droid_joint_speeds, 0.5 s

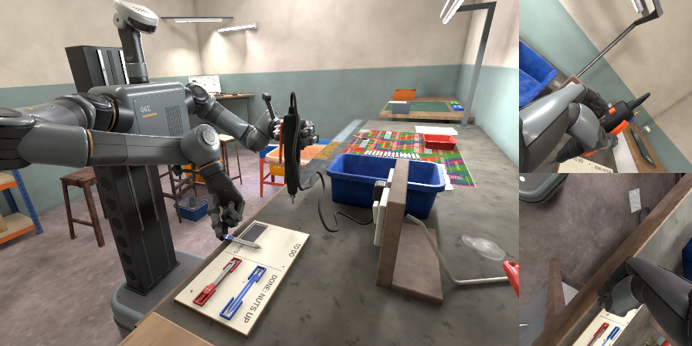R joints 65 78 -80 136 48 -78 -9, 498 -240 18, 34 -73 -60, 31 69 -66, 0, tips 17 38 123, 24 52 125, 6 45 64, -14 43 57. L joints 40 32 -46 107 5 -24 135, 618 -99 221, 14 -99 -2, -99 -14 -1, 40, tips 16 -18 124, 26 -75 124, 6 -75 125, -13 -39 59. Torso joints 500. Base. Camera 816 -664 370, -42 83 -37, 90 43 -5

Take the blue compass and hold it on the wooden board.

[0.00, 0.00, 0.00, 0.00, 0.00, 0.00, 0.00, 1.00, 0.000, 0.000, 0.000, 0.000, 0.000, 0.000, 0.000, 0.000, 0.000, 0.000, 0.000, 0.000, 0.00, 0.00, 0.00, 0.00, 0.00, 0.00, 0.00, 0.74, 0.000, 0.000, 0.000, 0.000, 0.000, 0.000, 0.000, 0.000, 0.000, 0.000, 0.000, 0.000, 0.000, 0.000, 0.000, 0.000]
